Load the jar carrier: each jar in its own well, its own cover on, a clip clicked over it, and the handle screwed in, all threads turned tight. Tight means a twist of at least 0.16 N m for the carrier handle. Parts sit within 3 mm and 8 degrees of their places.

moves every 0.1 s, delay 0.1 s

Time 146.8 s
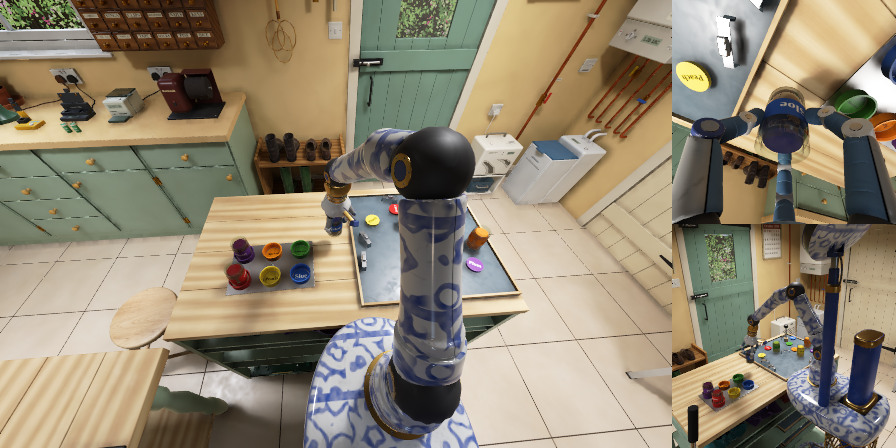C550 R500654381495598520401497487050t500467647i529517646m472517646e532544310 E496550

R468496458500493500500
R468497457500492500500
R468499458499492500500
R470501460499492500500
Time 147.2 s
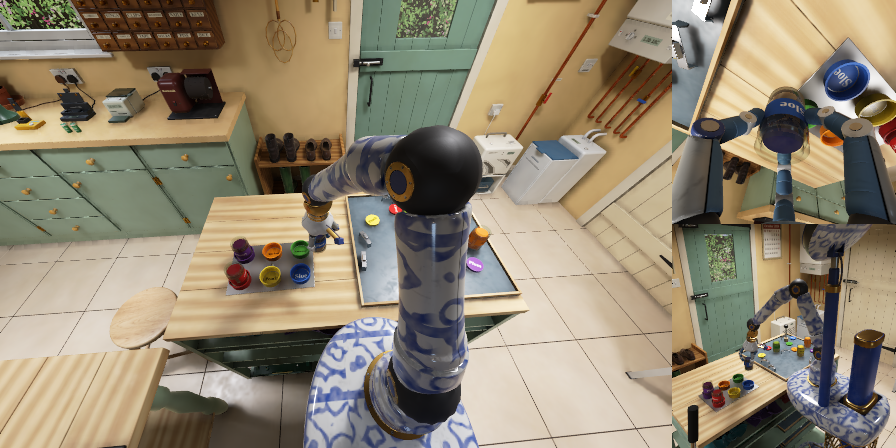C550 R487653363492598520403497476050t500467647i529517646m472517646e528539300 E496550

R472504463500493500500
R479507472500495500500
R487509483
R494507492
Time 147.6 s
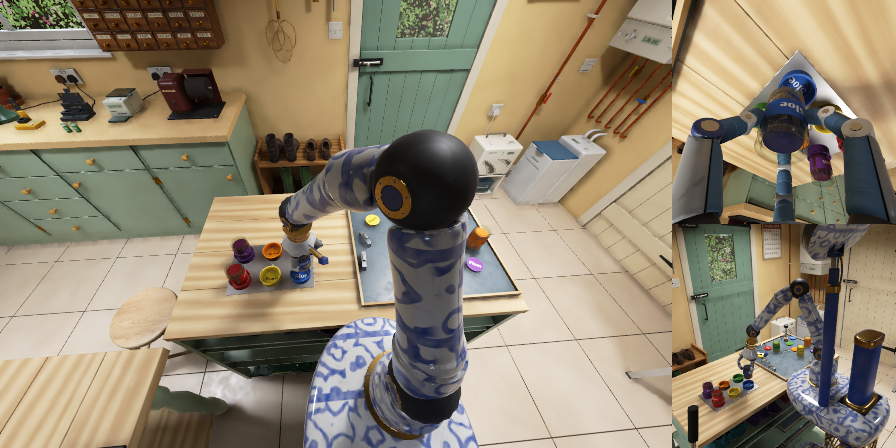C550 R475655348491598519406498466050t500467647i529517646m472517646e524538296 E496550

R498502497499500501500
hold
hold
R500504502499500499500
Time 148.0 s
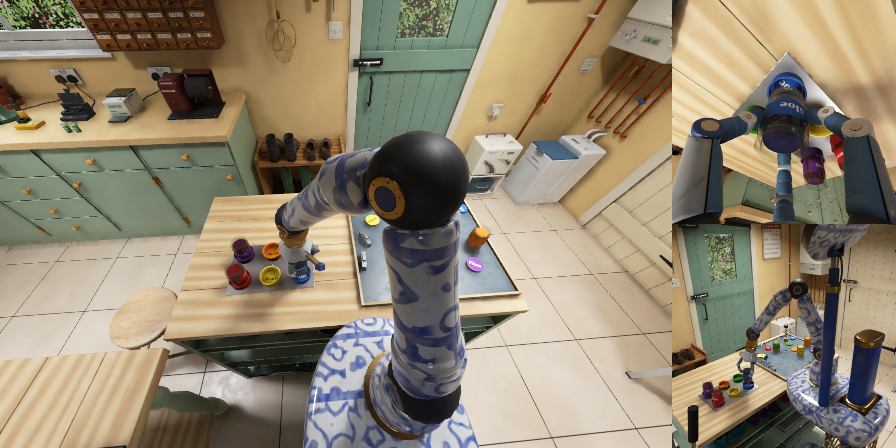C550 R473657346490598518406497466050t500467647i529517646m472517646e523538296 E496550

R500509502498500498500
R500515502
R500519500
R500520499
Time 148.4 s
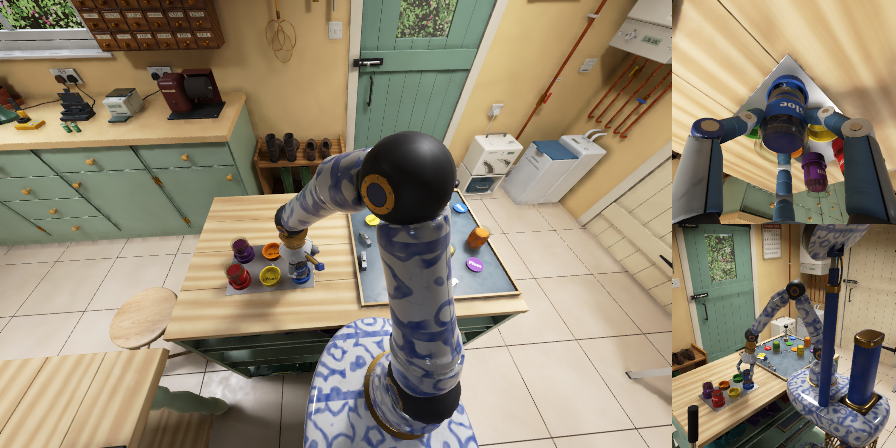C550 R473661346492598516406498466050t500467647i529517646m472517646e521540299 E496550

R500518499t500513496i485490494m515488494
R500511500t500505499i495497499m505496499
Rt500499500i501500500m500501500
Rt500499500i501501500m499501500
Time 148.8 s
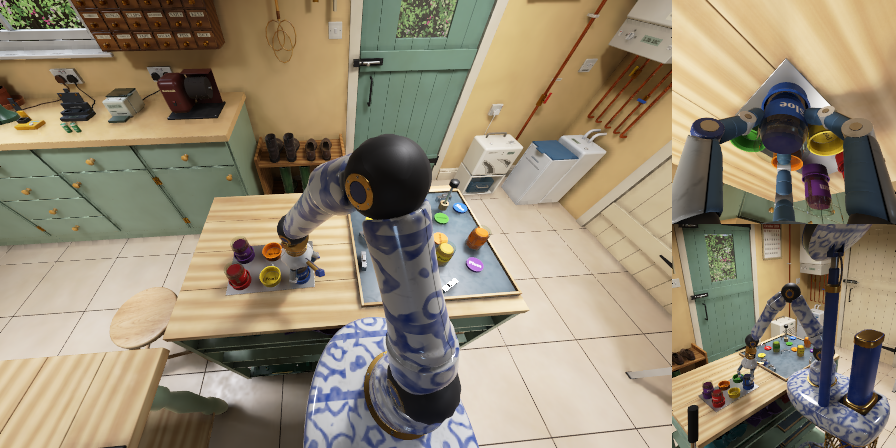C550 R473668346492598516406498466051t500466647i529517646m471517646e518543303 E496550

Rt500499500i502501500m499501500
Rt500498500i502501500m498501500
Rt500495500i505503500m495503500
Rt500495500m496502500
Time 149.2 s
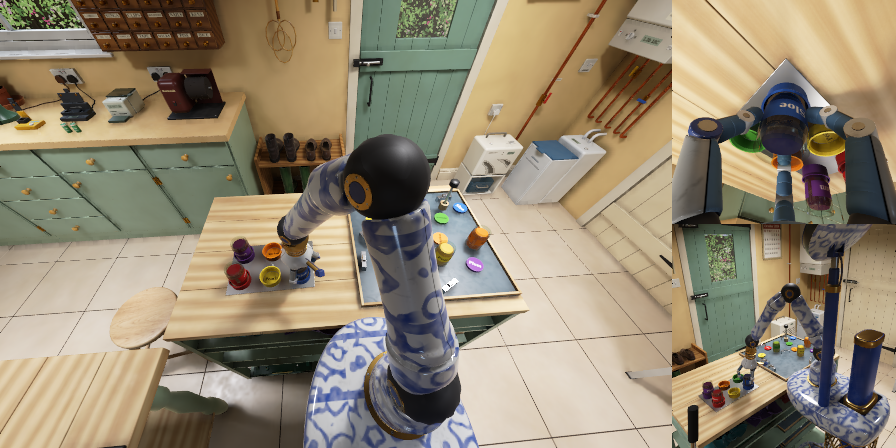C550 R473669346492598516406498466056t500464647i531518646m469518647e517543303 E496550

Ri503501500
hold
Rm499500500
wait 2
R501492500
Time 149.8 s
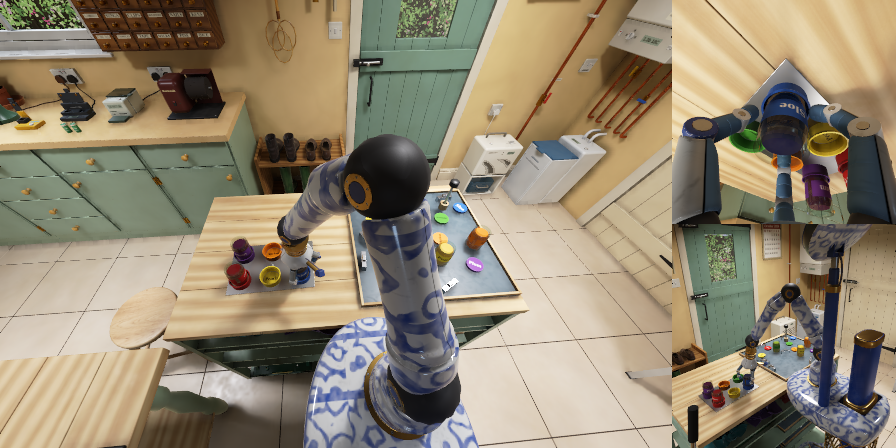C550 R473669346492598516406498466065t500459647i535520646m465520647e517543303 E496550

R501483500
R500477500
R501475500t500498500i502502500m497501500
R509476501
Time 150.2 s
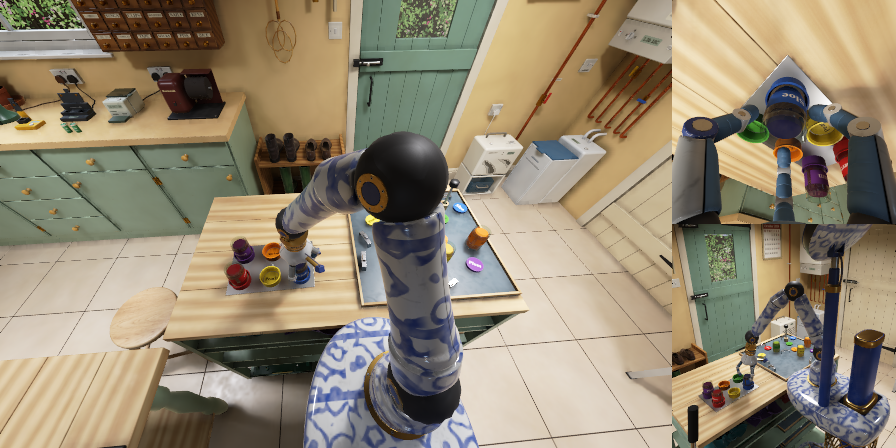C550 R473661346492598516406498466065t500459647i535520646m465520647e520541300 E496550

R520479503500501499500m498501500
R533485504499505499500
R544489505498510499500
R551493507497514500500
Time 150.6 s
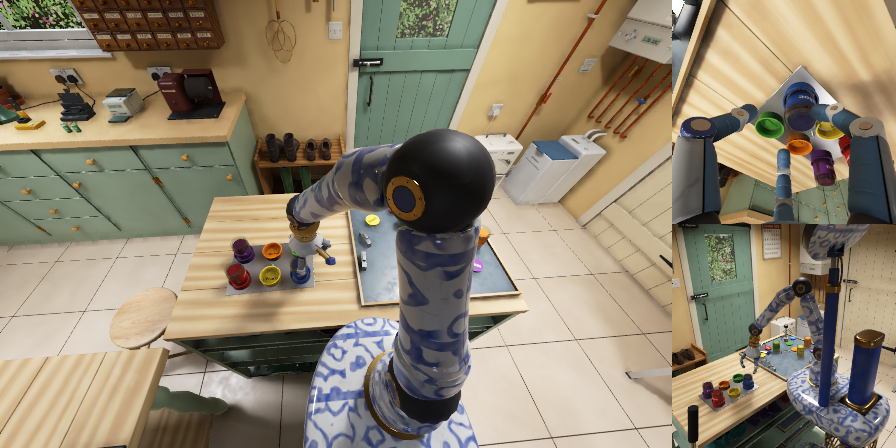C550 R484654348493598516404498471069t500458647i537522646m463521647e527537294 E496550

R554495507497514499500
R555497507497513499500
R555498507497512499500
R555499506497512499500
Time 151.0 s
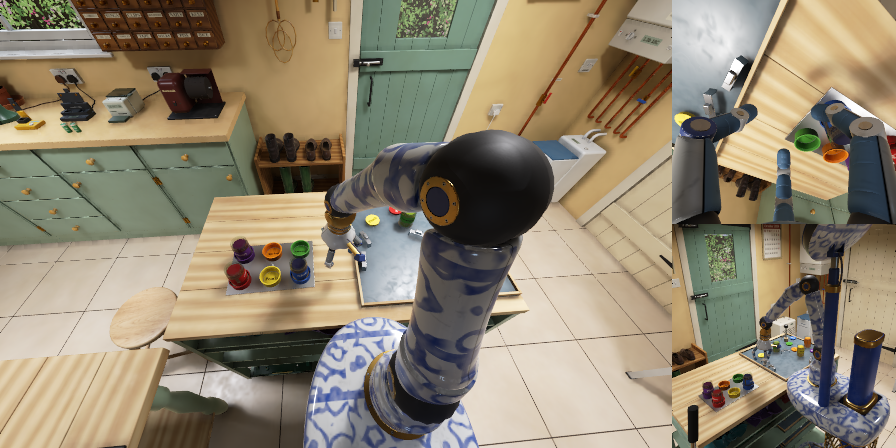C550 R507652350496599513401497490069t500458647i537522646m463521647e534534289 E496550

R555499507498512498500
R555498507498512498500
R555498507498512499500
R555498507498512499500
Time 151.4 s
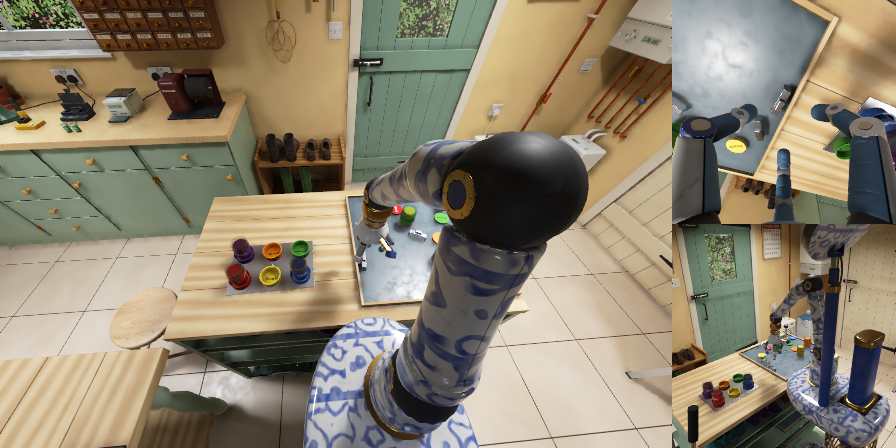C550 R530651353499600510400498508069t500458647i537522646m463521647e539534287 E496550

R554499506497512499500
R554499506497512500500
R555499506498512500500
R555498507498512499500
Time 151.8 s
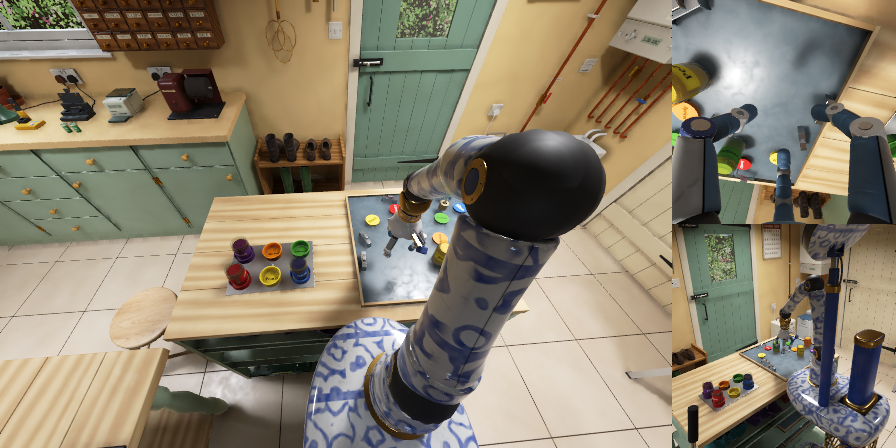C550 R553651356500600506403498526069t500458647i537522646m463521647e545535290 E496550

R554499507498512499500
R554500507497513500500
R555501506497514500500
R552503506498513500500
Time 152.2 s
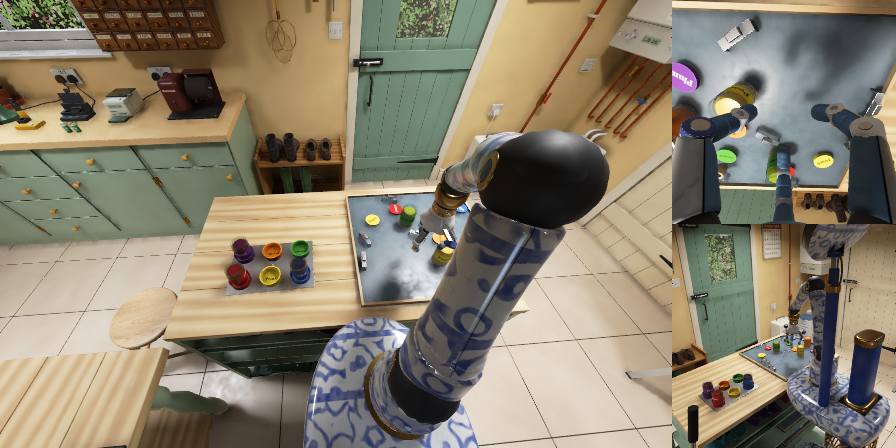C550 R577650359500600502410499543069t500458647i537522646m463521647e553538296 E496550

R546505506498511500500
R535508504499506499500
R523511502
R511507501
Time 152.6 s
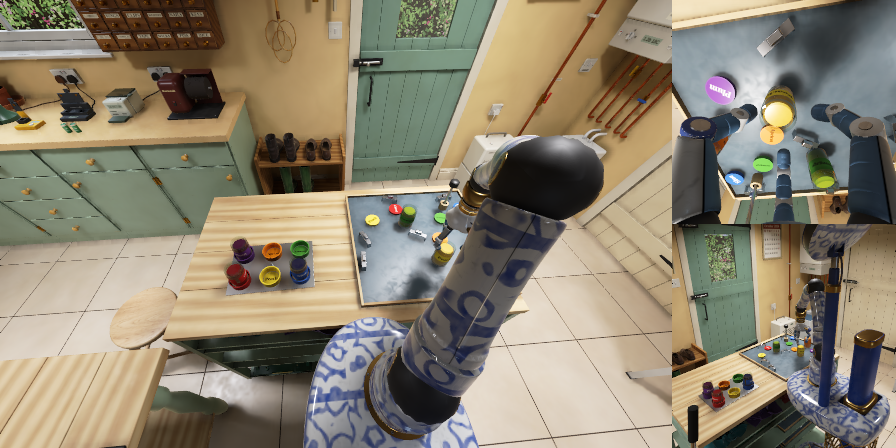C550 R594653360500600499416500554069t500458647i537522646m463521647e561543302 E496550

hold
hold
R499500500
R499501500
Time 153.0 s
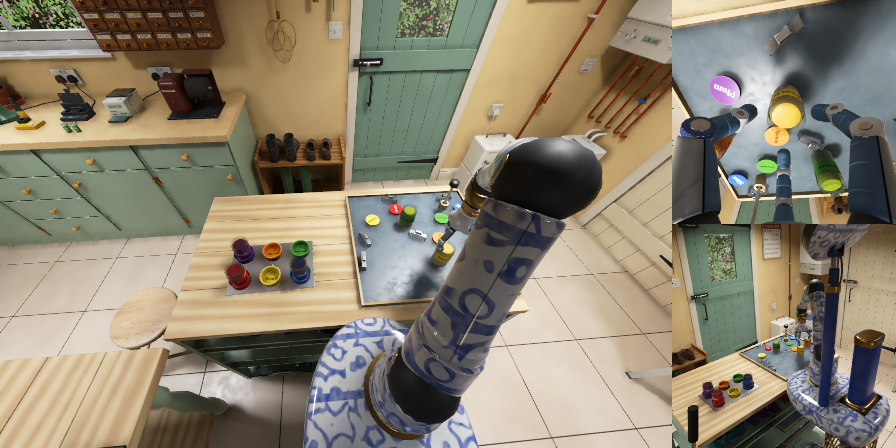C550 R596654361500600500416500554069t500458647i537522646m463521647e563544304 E496550

R498508501
R497515502
R497522501
R499524500t500503500i498499501m503499500
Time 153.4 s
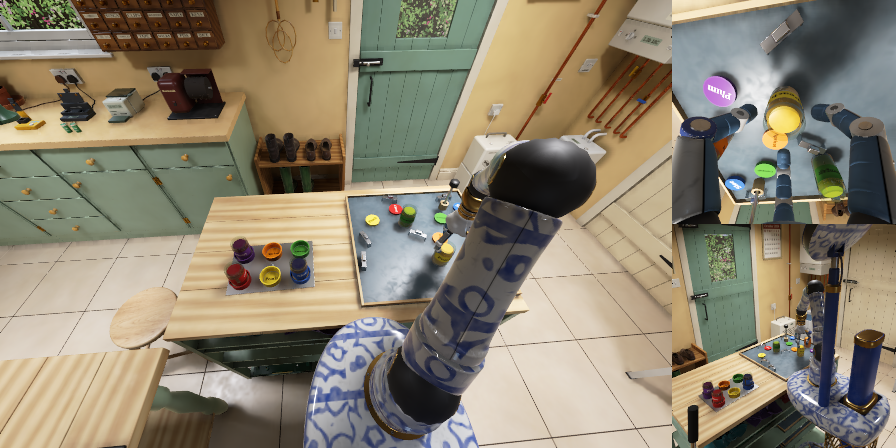C550 R595659361500600500416501554069t500458647i537522646m463521647e563545305 E496550

R500521500t500509500i493496501m507496500
R500515500t500512500i490494500m511494500
R499508500t500511500i489494500m510494500
Rt500504499i495497499m505497499
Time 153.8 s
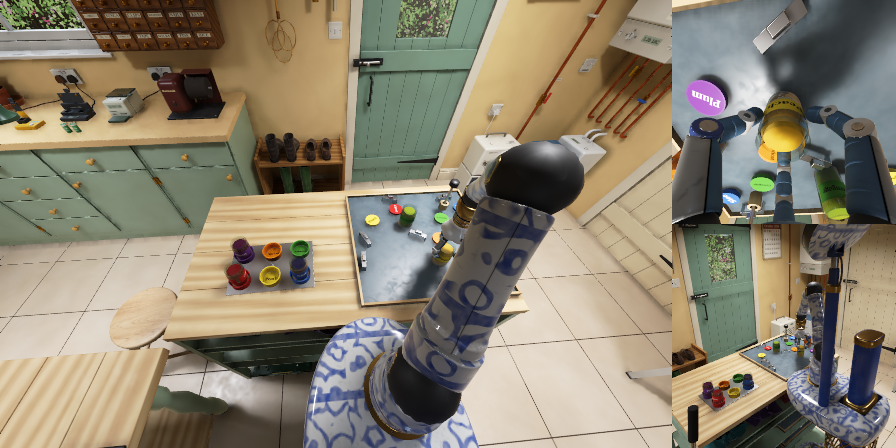C550 R595667361500600500416501554053t500466647i530518647m470517647e565549309 E496550

Rt500509497i489494496m511493496
Rt500515494i482489492m519488492
Rt500516494i481488491m519488491
Ri481489492
hold
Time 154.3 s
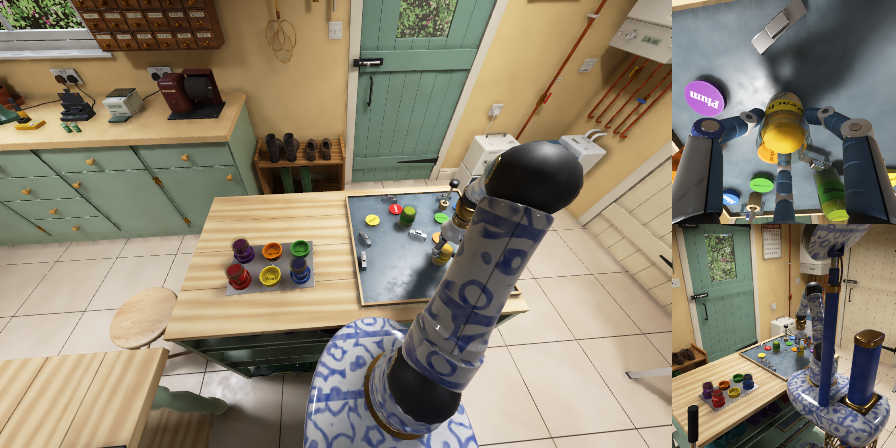C550 R595667361500600500416501554050t500468646i529517646m472517646e565549309 E496550

Rm518488492
R501499500
R500491500
R497481500
R486476498
R473477496500499501500
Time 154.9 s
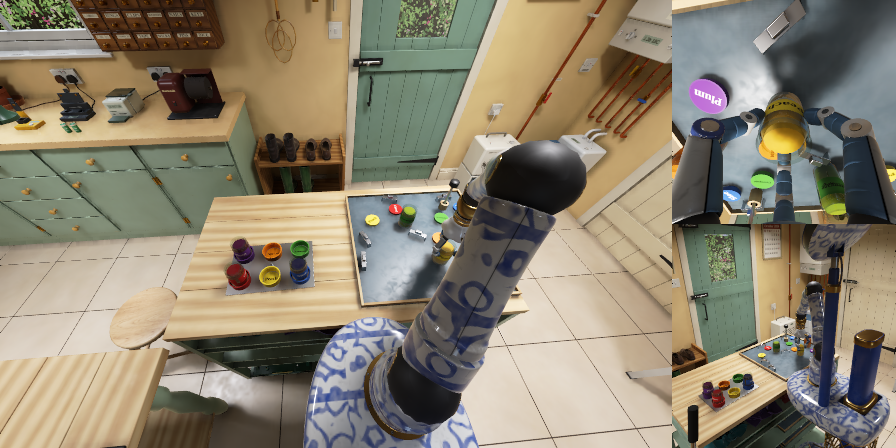C550 R594664361500600500416501554050t500468646i528517646m471517646e564547307 E496550

R460480495500494501500
R452483495500488500500
R448486494500486500500
R447488494500487500500
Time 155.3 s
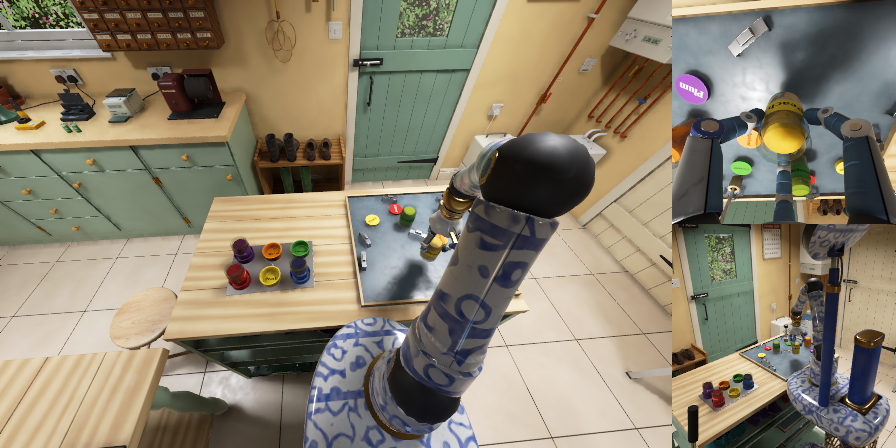C550 R579655359500600500411500546050t500468646i528517646m471517646e556541301 E496550

R446490494500488501500
R446490494500488501500
R447490494500489501500
R446491493500489501500
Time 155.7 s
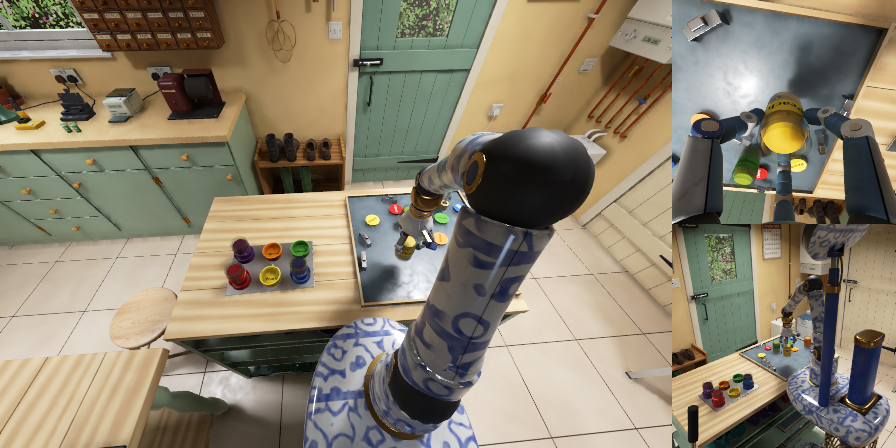C550 R556651357500600501404500529050t500468646i528517646m471517646e547537294 E496550

R446491493500489501500
R446490494500489500500
R447490494500489500500
R447491494500489501500
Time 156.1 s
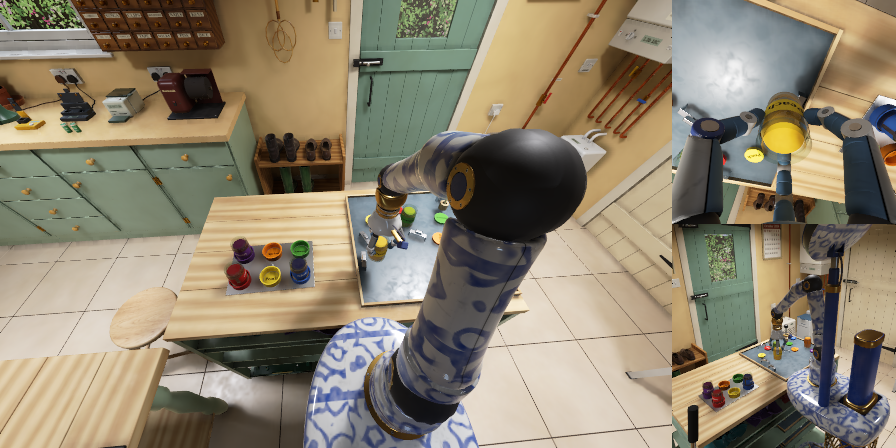C550 R533647354501600501401500513050t500468646i528517646m471517646e540534290 E496550

R446491494500489501500
R446491494500489501500
R446491494500489501500i482488492m518487492
R447491494500489501500
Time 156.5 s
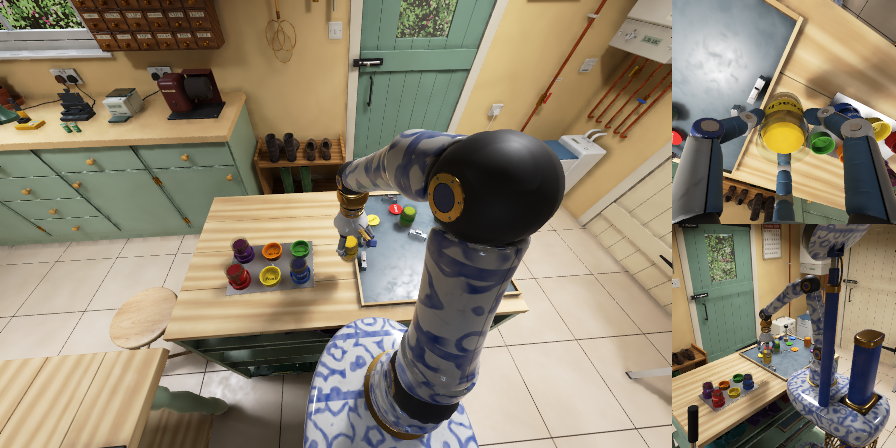C550 R510644351500600501400500497050t500468646i528517646m471517646e535534289 E496550

R446490494500489501500
R446490494500489501500
R446491493500489501500
R446492493500488501500
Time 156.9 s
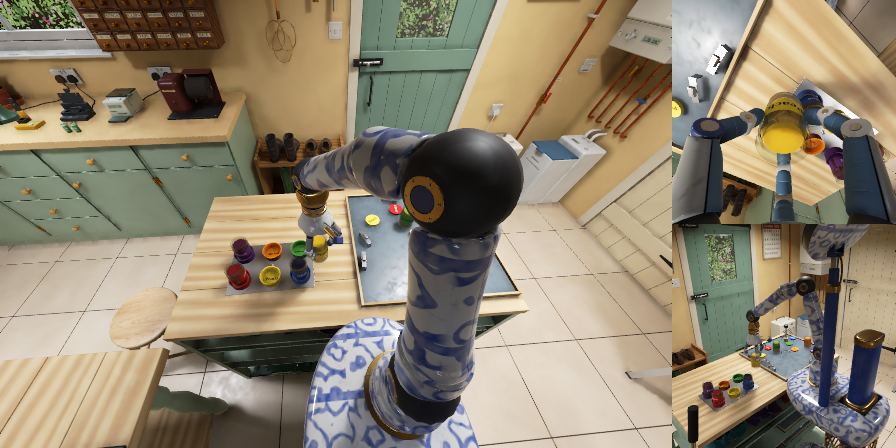C550 R487640348500600501402500481050t500467646i528517646m471516646e530536292 E496550

R446496493500487501500
R447501494500487501500
R452510495500488501500
R458518495500490501500
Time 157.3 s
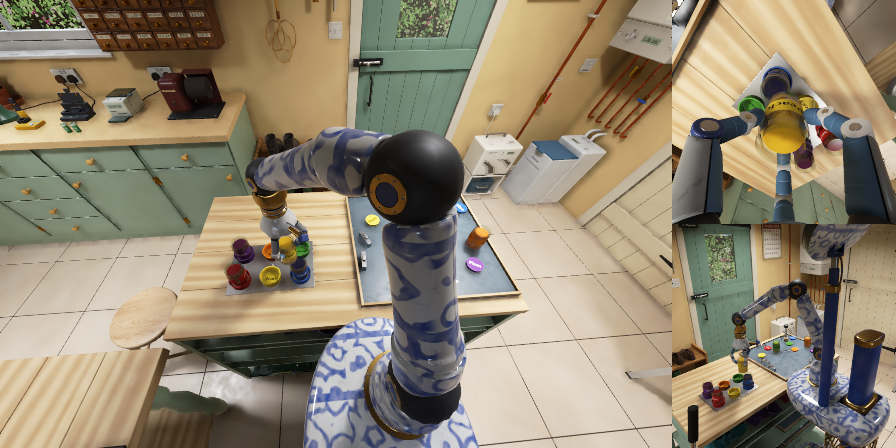C550 R464639346500600501407500463050t500467646i528517646m471516646e522540299 E496550

R468530496500494501500
R478537497
R488534499
R496525499
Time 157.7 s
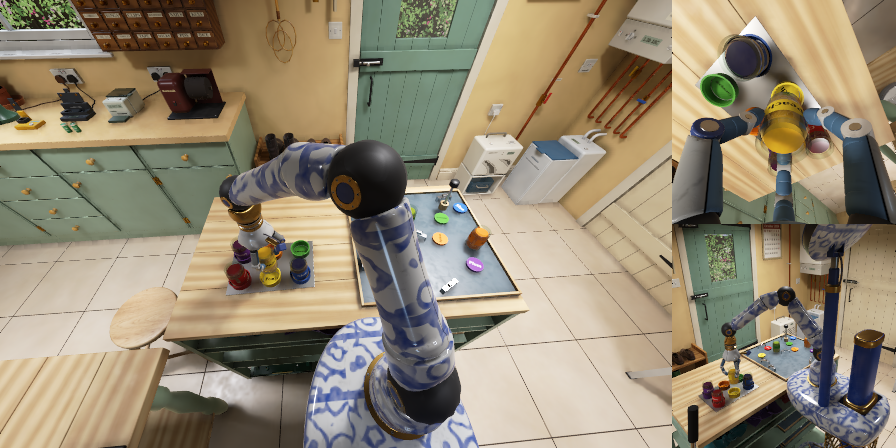C550 R450651344499600500411499454050t500467646i528517646m471516646e512548308 E496550

R500513499
hold
hold
hold
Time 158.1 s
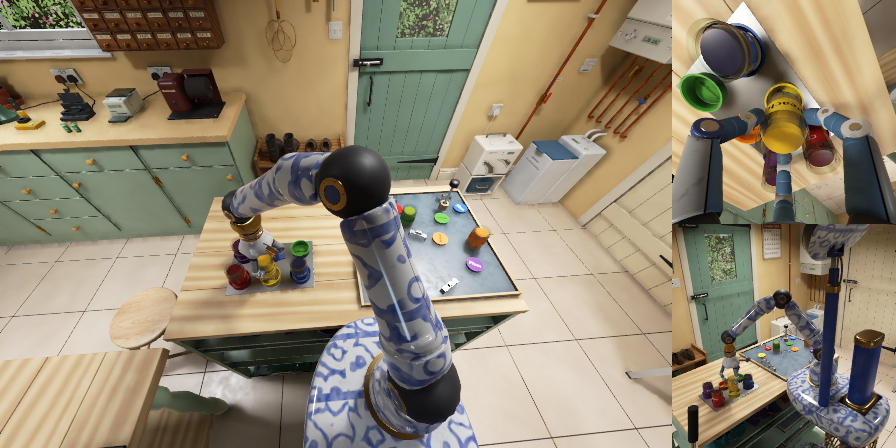C550 R449658344499600501411499454050t500467646i528517646m471516646e509551310 E496550

R501499500
hold
R501499500
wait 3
R500502500500500498500
R499507500500500497500
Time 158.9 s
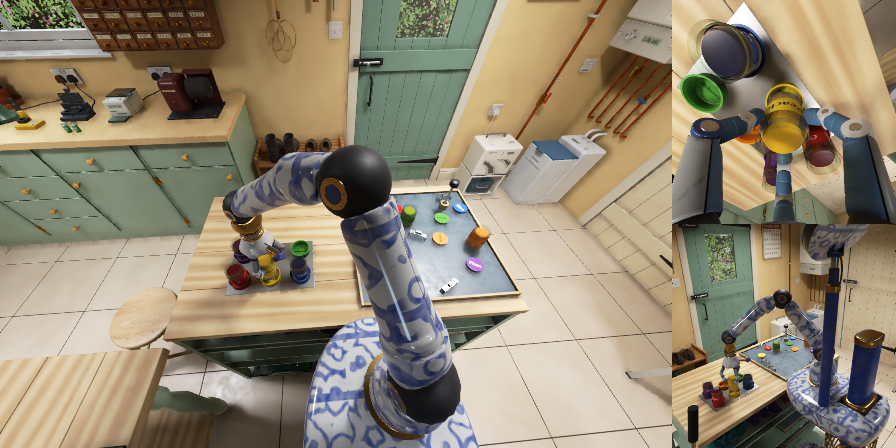C550 R449658344499600501411499454050t500467646i528517646m471516646e509551310 E496550

R499514500
R499517500
R500518499
R500517499t500512496i487491495m514490495
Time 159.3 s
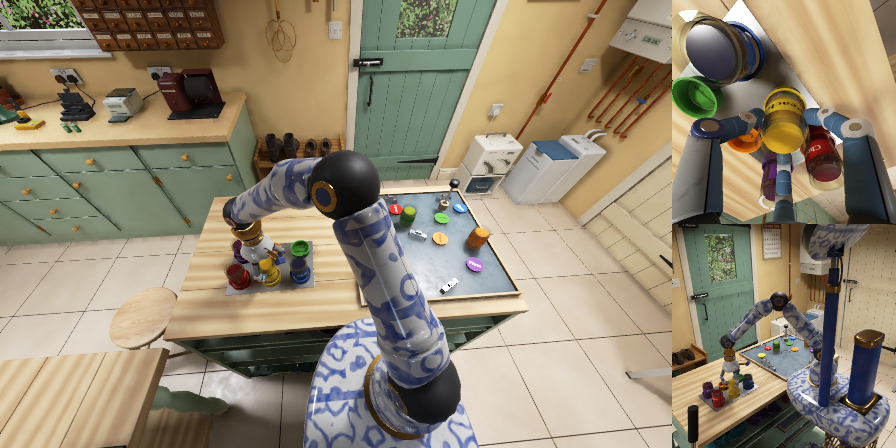C550 R448664344501600500411501455050t500467646i528517646m471516646e506554312 E496550

R501510500t500504499i496497499m505497499
Rt500499500i501500500m499500500
Rt500499500i501501500m499501500
Rt500498500i501501500m498501500
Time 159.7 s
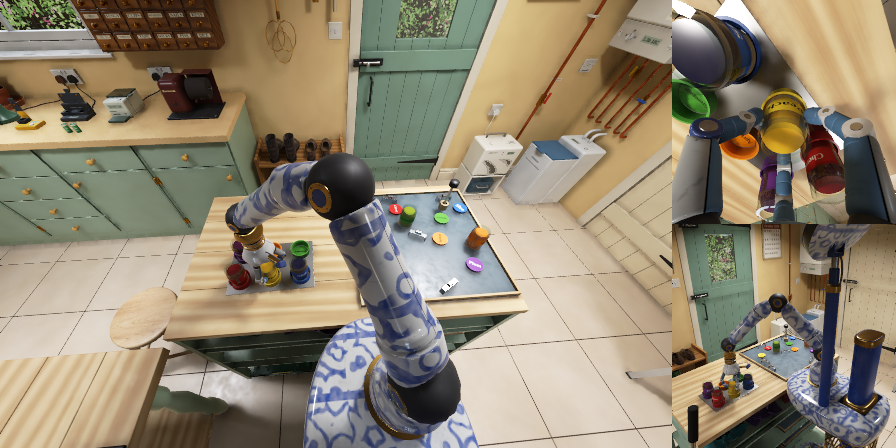C550 R448668344501600501411501454053t500466646i530517646m470517646e505555313 E496550

Rt500498500i501501500m498501500
Rt500495500i504502500m496502500
Ri504502500
hold
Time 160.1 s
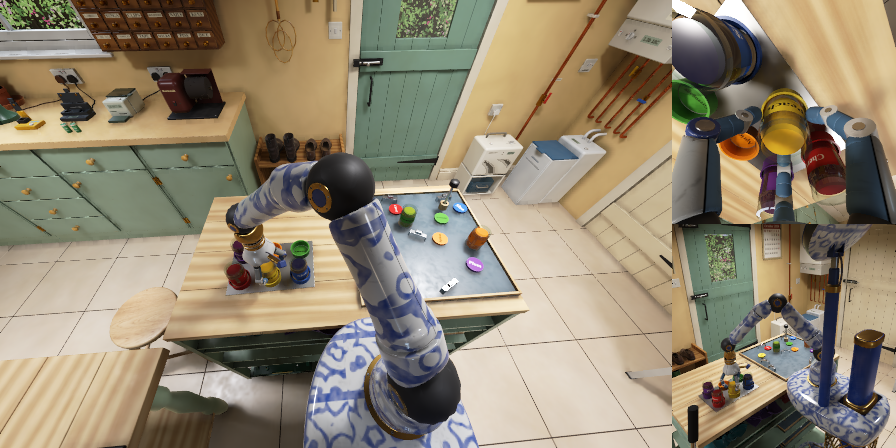C550 R449668344501600501411501454060t500462646i532519646m467519646e505555313 E496550

Ri502501500
Rt500499500m499501500
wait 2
R500492500
R500483500
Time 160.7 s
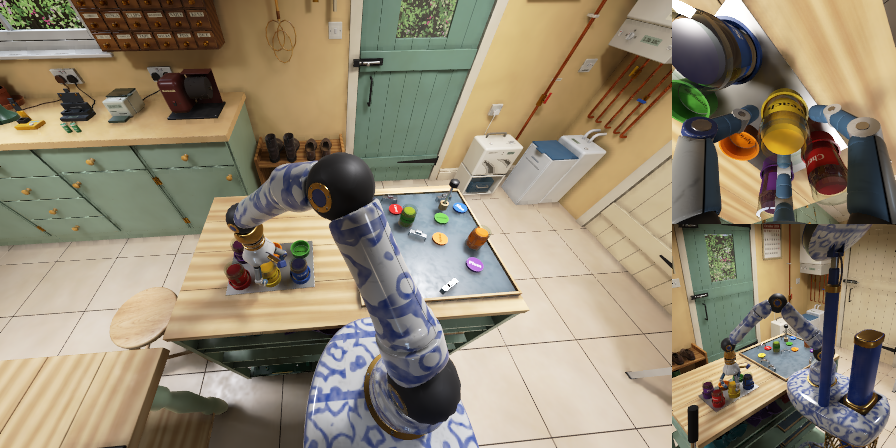C550 R449668344501600500411501455065t500460646i535520646m465520646e505555313 E496550

R500477500
R502475500t500497500i502501500m498501500
R508476504
R518479509500501500500t500498500i502501500
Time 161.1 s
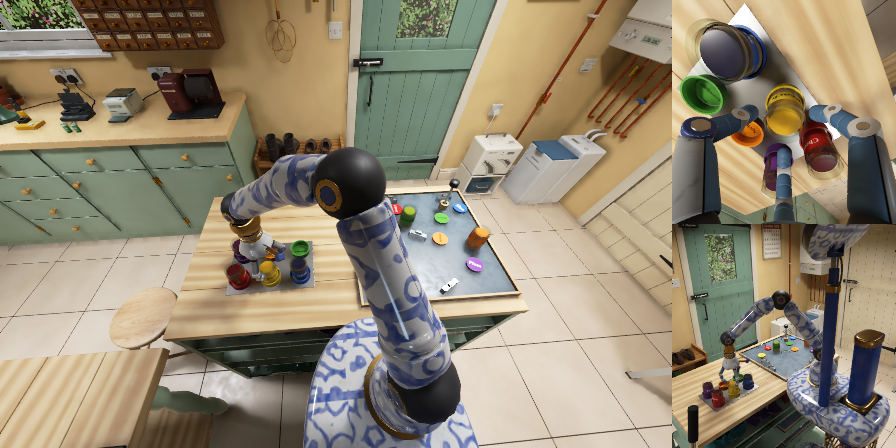C550 R449658344501600501411501454067t500458646i536521646m464521646e508552311 E496550

R532485516500505500500
R543489520499510500500
R549493523499512500500
R551495524500513499500
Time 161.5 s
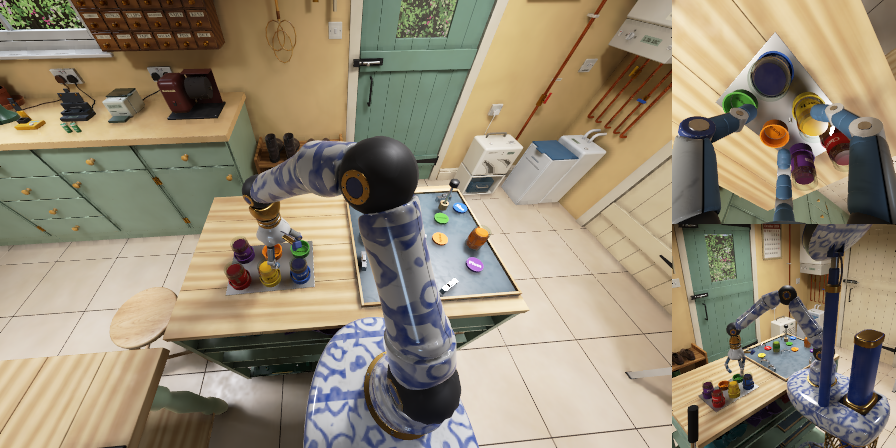C550 R464652351501600500407501463069t500457646i537521646m463521646e516547308 E496550

R550497525500512499500
R550498525500511500500
R551499525500510500500
R551499524500510500500
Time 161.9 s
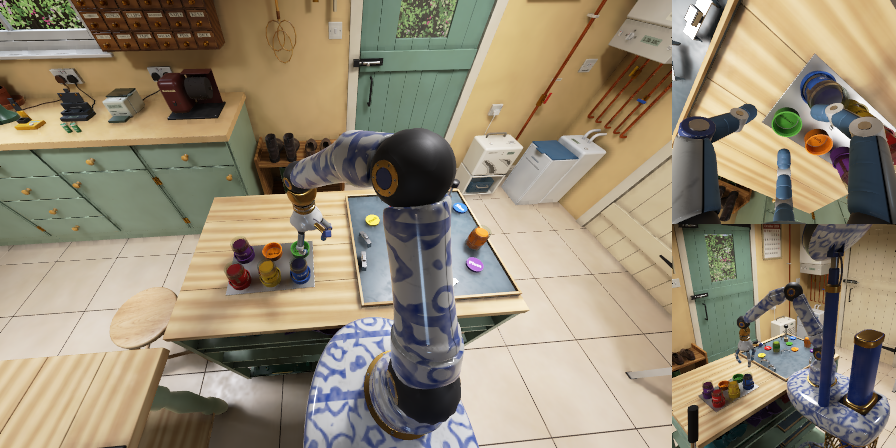C550 R485651362501600500402501480069t500457646i537521646m463521646e526544308 E496550

R550499524500511499500
R550499524500511499500
R550499524500511500500
R551498525500511500500
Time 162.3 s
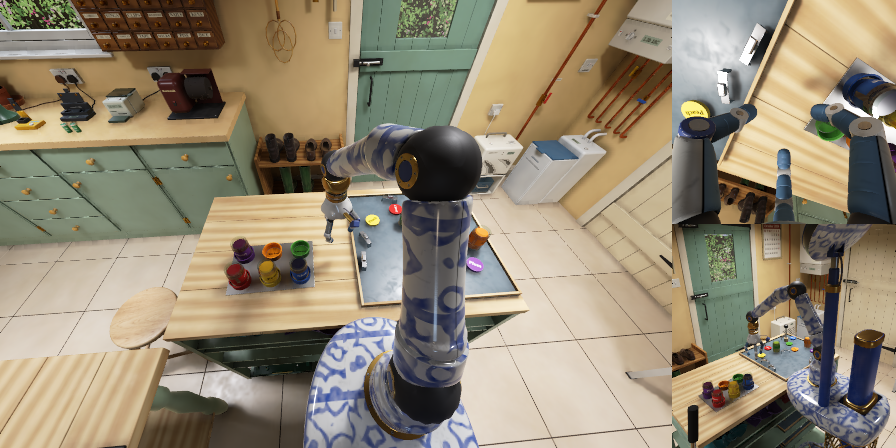C550 R506651372501600499400501495069t500457646i537521646m463521646e534544309 E496550

R551498525500510499500
R550499524500510499500
R550499524501511500500
R550499524501511500500
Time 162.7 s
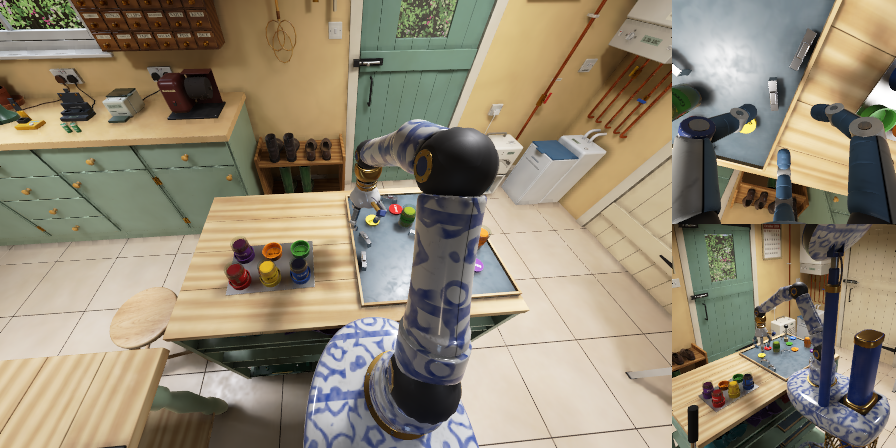C550 R528650382500600499401501511069t500457646i537521646m463521646e541546313 E496550

R550498525501511500500
R550499524500511500500
R550500524500511499500
R550501524501512499500
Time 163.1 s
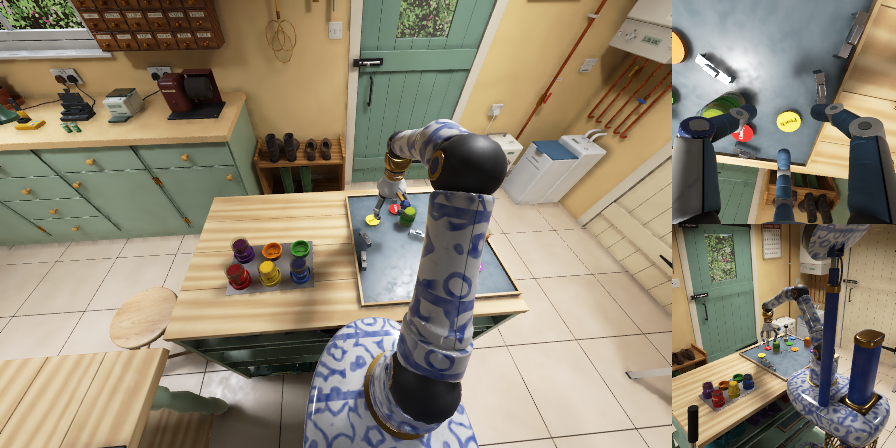C550 R549650393500600499404500527069t500457646i537521646m463521646e549551318 E496550

R548503523501512500500
R544506521501511500500
R534509516
R521511511500502499500
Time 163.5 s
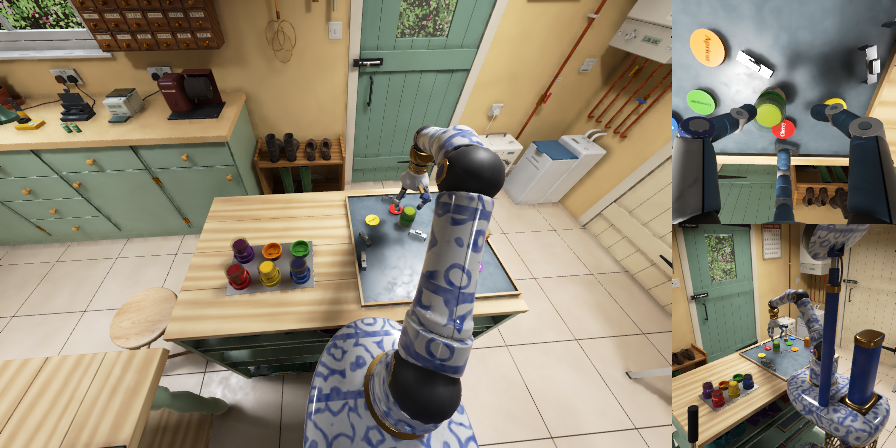C550 R569651402500600500409500542069t500457646i537521646m463521646e557560326 E496550

R510507505
hold
R500500500501500500500
hold
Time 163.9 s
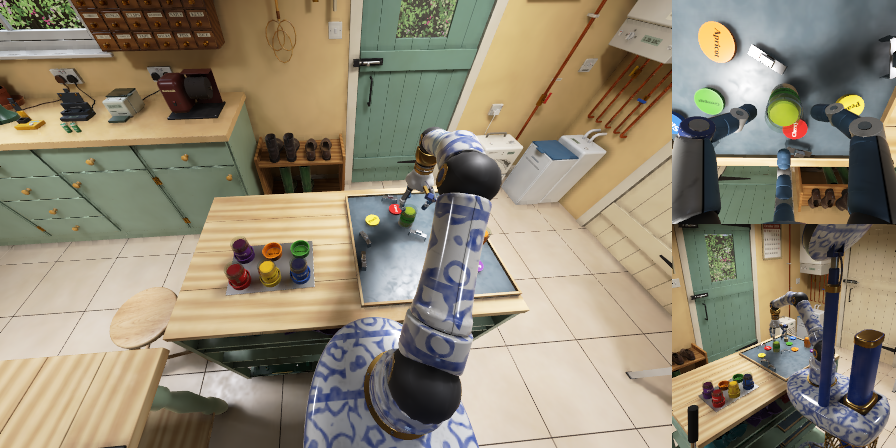C550 R573654404500600499410500543069t500457646i537521646m463521646e559565329 E496550

R500501500
R499507499
R499515499
R500523500501500500500
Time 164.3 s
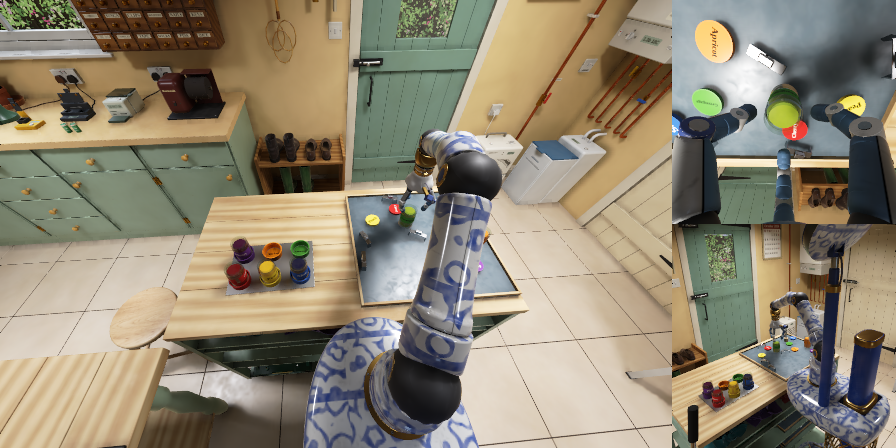C550 R573656404500600500410500543069t500457646i537521646m463521646e559565329 E496550

R500525500t500502500i498499500m502499500
R500522500t500508500i493496500m507496500
R500517500t500512500i490494500m510494500
R500510500t500512500i490494500m510494500
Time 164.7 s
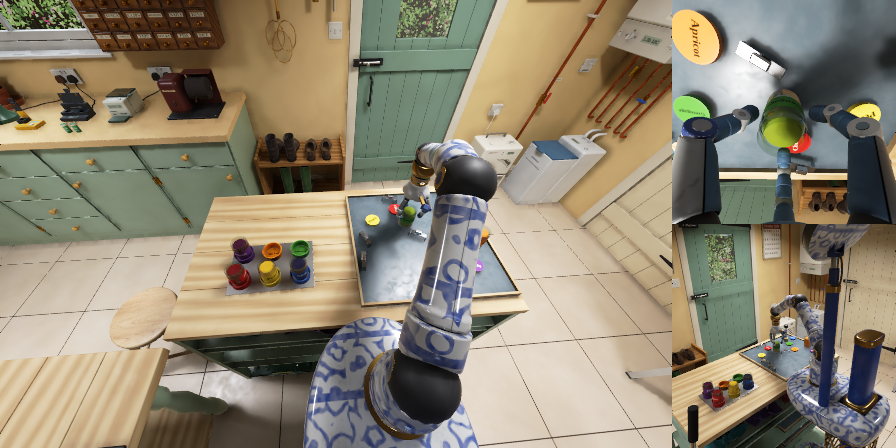C550 R573666404500600500410500543060t500462646i533519646m467519646e560568331 E496550

Rt500502499i497498499m503498499
Rt500506498i491495497m509495497
Rt500512495i484490493m517490493
Rt500515495i482489492m520489492
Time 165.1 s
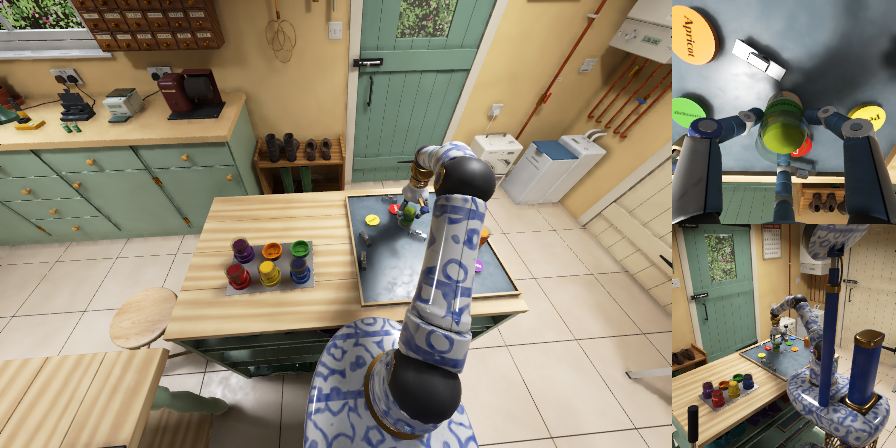C550 R573667404500600501410500543051t500466646i529517646m471517646e560569331 E496550

hold
hold
R500490500
R497480499m518489493
R485476495500499500500
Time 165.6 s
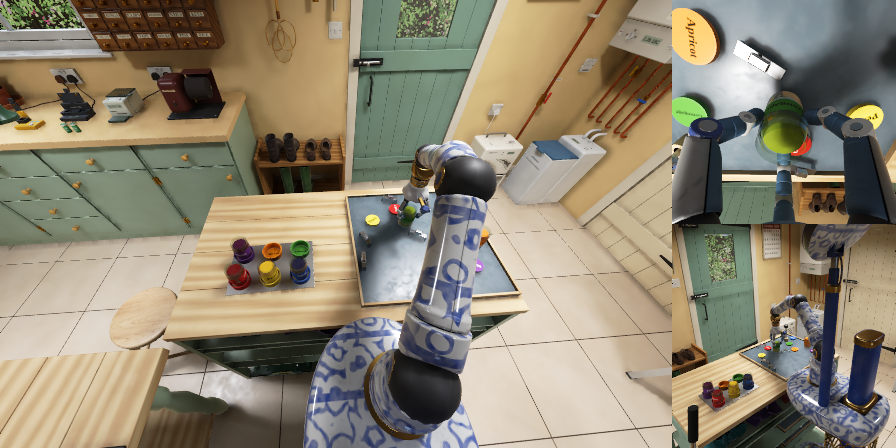C550 R572665404500600501410500543050t500467646i528516646m471516646e560569331 E496550

R472478491500498500500
R459483487500493500500
R451488484500489500500
R447492483500488500500i482489493m519492493
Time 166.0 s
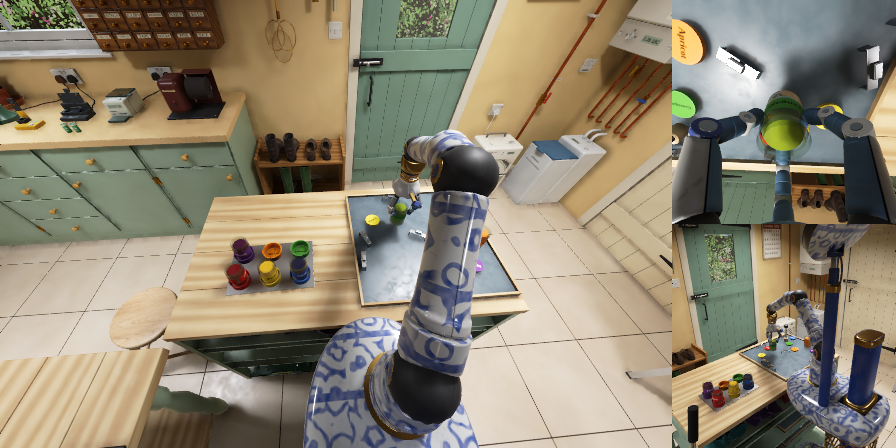C550 R559657400500600501407500537050t500467646i529517646m471515646e555561326 E496550

R446495482499489500500
R446496482499489500500
R446496482500490500500
R446496483500490501500
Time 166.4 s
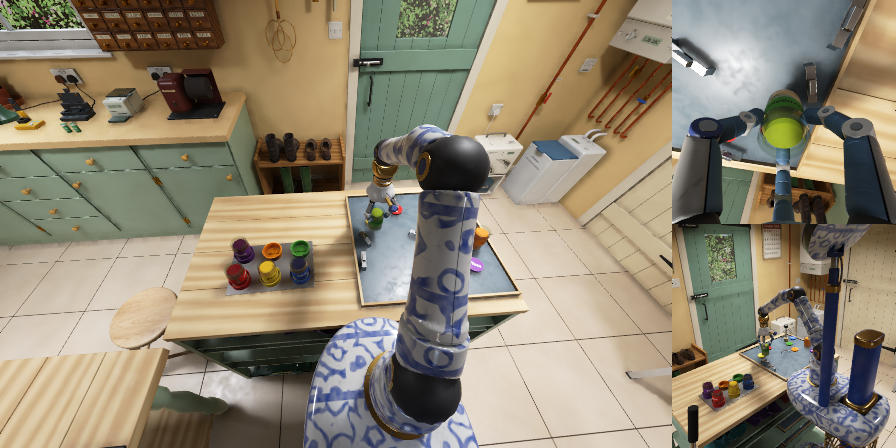C550 R536656392501600501402500521050t500467646i529516646m472515646e546554321 E496550

R446496483499490501500
R447496483500490500500
R446496482500490500500
R446496482500490501500
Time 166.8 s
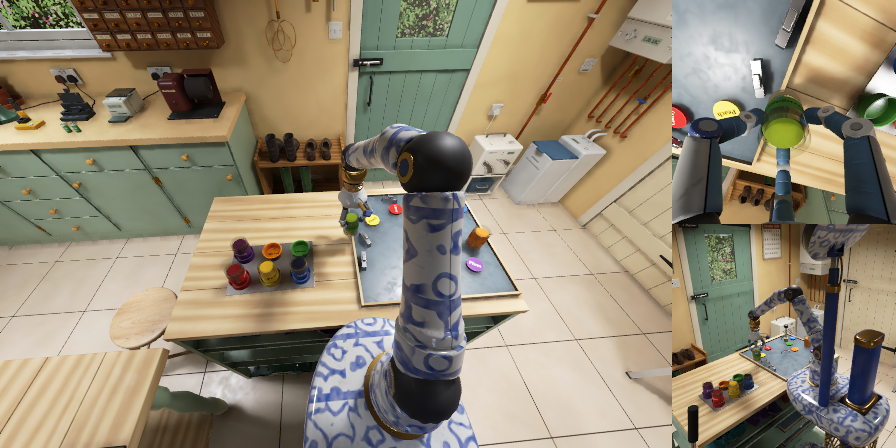C550 R513654385501600501400501506050t500467646i529516646m472515646e537550318 E496550

R446496483500490501500
R447497483500490500500m519493493
R446497482499489500500
R448500483499489501500
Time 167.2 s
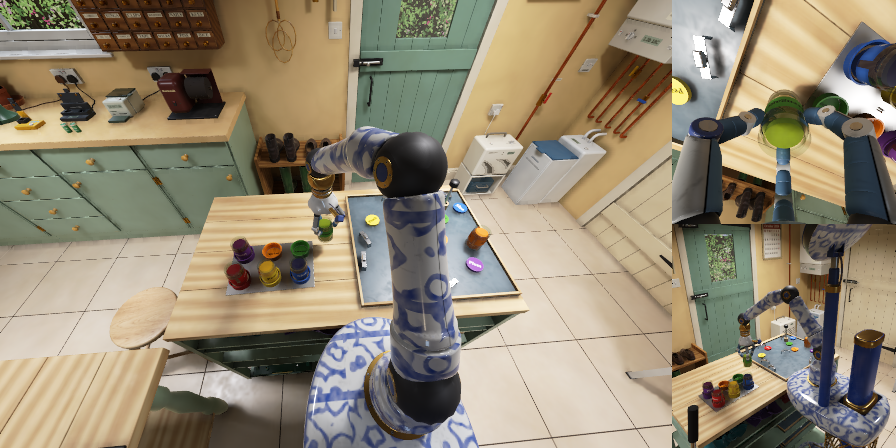C550 R490653377500600501400501491050t500467646i529516646m472516646e528550316 E496550

R452503484500490501500
R464507488500493501500
R477510492
R490507497500500500500
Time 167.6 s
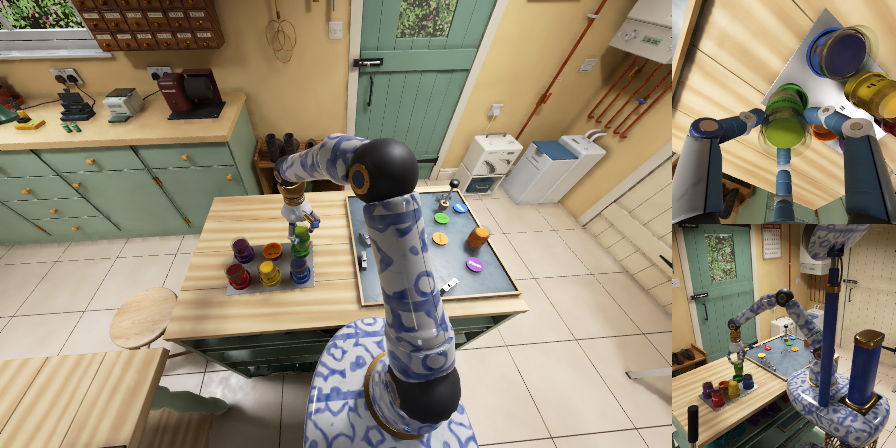C550 R473656371500600500402500479050t500467646i529516646m472516646e520552317 E496550

R497502499
hold
hold
R501500501500500501500
